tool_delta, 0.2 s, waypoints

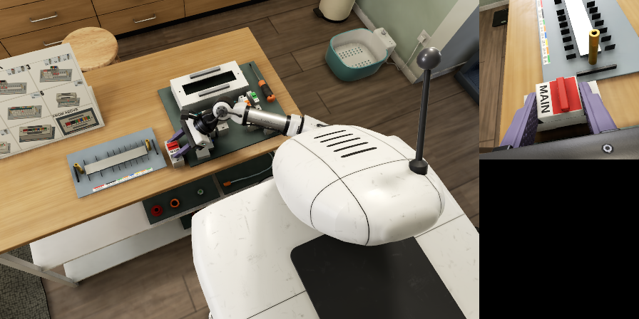R -140 1058 556, -71 62 -33, -41 0 91, 45. Base. Camera 1118, 7 89 44, 100 -8 0

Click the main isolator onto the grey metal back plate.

R507500495500500500490 B500500500
